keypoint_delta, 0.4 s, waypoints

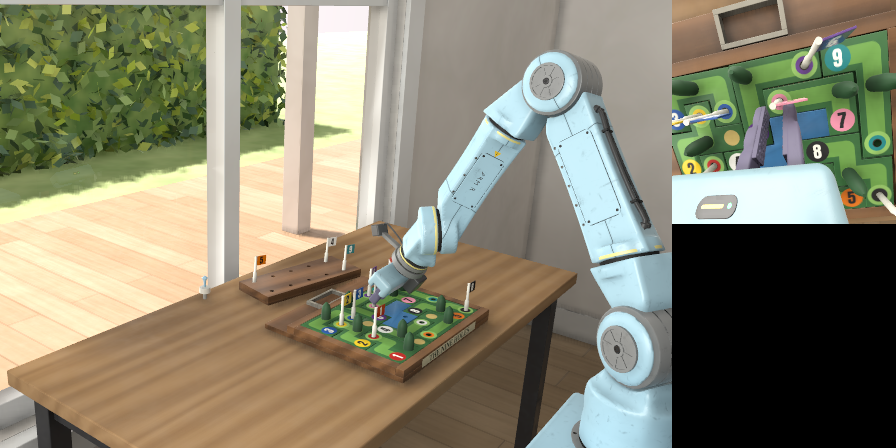R 117 571 1319, -43 82 38, 60 -6 80, 17. Base. Camera 1407, 2 31 95, 100 -5 0

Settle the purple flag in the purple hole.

R519449504513512484512513485 B500500500
